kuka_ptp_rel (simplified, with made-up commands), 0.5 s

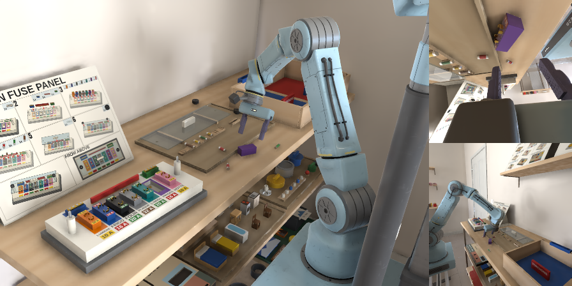R joints 27 26 -7 103 2 85 14, 465 -173 78, -4 46 -88, -100 -9 0, 60. Torso joints 425. Base. Camera -158 892 677, 50 -73 -47, -81 -59 5

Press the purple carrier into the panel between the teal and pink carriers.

PTP_REL {A1 -11.17, A2 -5.42, A3 -10.67, A4 7.53, A5 4.73, A6 -20.18, A7 34.53}
